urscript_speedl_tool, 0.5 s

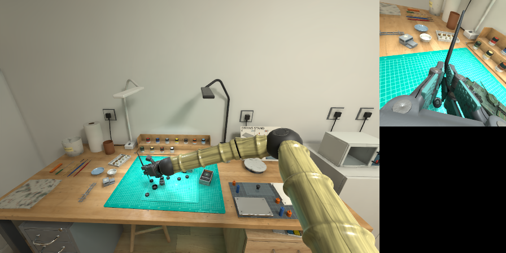R -253 558 700, -67 51 54, 63 -1 78, 7. Base. Camera 646, 0 38 93, 100 0 0

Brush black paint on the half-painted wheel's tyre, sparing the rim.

speedl(in_tool([0.004, 0.001, -0.003, 0.00, 0.00, 0.00]), a=5)
rq_move(255)
set_base([0.000, 0.000, 0.000])
